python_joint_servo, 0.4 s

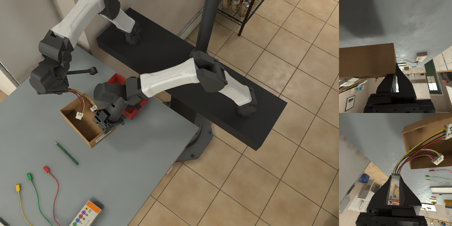R joints 9 28 64 72 116 38, 486 -283 201, 30 -39 -87, 57 80 -16, 22. L joints 47 42 73 25 116 28, 489 -78 108, 73 -13 -68, 16 99 -1, 2. Camera 685 302 1134, -36 -21 -91, -59 81 4
right.servo_j([0.155, 0.496, 1.119, 1.257, 2.019, 0.671])
right.gripper.move(0.022)
left.servo_j([0.822, 0.726, 1.269, 0.429, 2.031, 0.487])
left.gripper.move(0.002)

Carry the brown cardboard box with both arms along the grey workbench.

right.servo_j([0.155, 0.482, 1.274, 1.112, 2.026, 0.677])
right.gripper.move(0.012)
left.gripper.move(0.000)
